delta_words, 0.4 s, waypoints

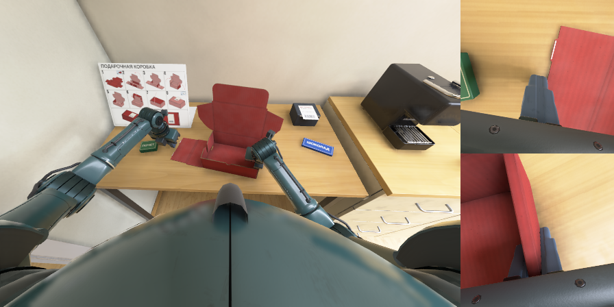R 125 548 392, 11 89 44, 97 1 -24, 9. L -271 546 480, 2 97 25, 97 4 -23, 0. Base. Head 0 52. Camera 1372, 0 79 62, 100 0 0

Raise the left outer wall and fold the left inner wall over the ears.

R right 4 down 12 away 2 tipaway 1 close 2 L left 3 down 19 away 4 tipaway 0 B500500500 E500500
